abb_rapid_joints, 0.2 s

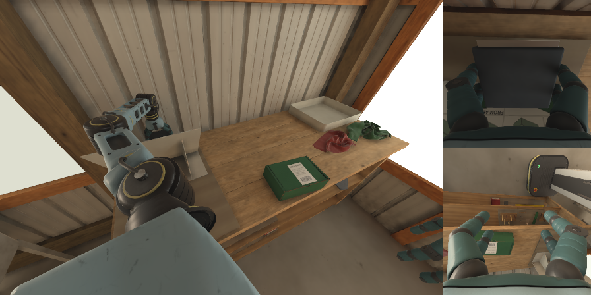R joints 104 24 -98 79 -66 89 53, 499 -57 1117, -14 14 -98, -99 -1 14, 85, tips 19 -51 131, 19 51 131, -19 51 131, -19 -51 131. L joints 101 112 -107 51 -91 76 -65, 122 805 976, 1 10 -99, 100 -8 0, 112, tips 19 68 129, 19 -66 130, -19 -67 130, -19 69 129. Torso joints 776. Base. Head 60 42. Camera 95 81 1483, 37 64 -67, 87 -50 0
T_ROB_R: MoveAbsJ [104.3,24.3,-98.1,78.7,-65.6,88.5,53.2], vmax, fine, tool0;
T_ROB_R: g_MoveTo 85.3;
T_ROB_R: Set_thumb [18.6,-50.8,131.3];
T_ROB_R: Set_index [18.6,50.7,131.0];
T_ROB_R: Set_middle [-18.6,50.7,131.1];
T_ROB_R: Set_ring [-18.6,-50.9,131.2];
T_ROB_L: MoveAbsJ [100.9,112.5,-106.8,51.3,-91.4,76.3,-64.9], vmax, fine, tool0;
T_ROB_L: g_MoveTo 111.7;
T_ROB_L: Set_thumb [18.8,67.9,129.0];
T_ROB_L: Set_index [18.6,-66.2,130.0];
T_ROB_L: Set_middle [-18.6,-66.7,129.8];
T_ROB_L: Set_ring [-18.6,68.8,128.6];
Set_torso [776.5];
Set_base [0.0,0.0,0.0];
Set_head [60.0,41.9];

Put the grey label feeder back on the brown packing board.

T_ROB_R: MoveAbsJ [104.3,24.8,-98.1,79.0,-65.6,88.4,53.0], vmax, fine, tool0;
T_ROB_R: g_MoveTo 85.4;
T_ROB_R: Set_thumb [18.7,-51.0,131.3];
T_ROB_R: Set_index [18.6,51.0,131.6];
T_ROB_R: Set_middle [-18.6,51.2,131.7];
T_ROB_R: Set_ring [-18.6,-51.2,131.5];
T_ROB_L: MoveAbsJ [99.6,117.5,-103.9,50.4,-91.9,77.0,-70.8], vmax, fine, tool0;
T_ROB_L: g_MoveTo 103.0;
T_ROB_L: Set_thumb [18.8,38.0,134.9];
T_ROB_L: Set_index [18.6,-19.0,134.0];
T_ROB_L: Set_middle [-18.6,-19.7,133.6];
T_ROB_L: Set_ring [-18.6,22.2,134.2];
Set_base [-0.2,0.2,0.0];
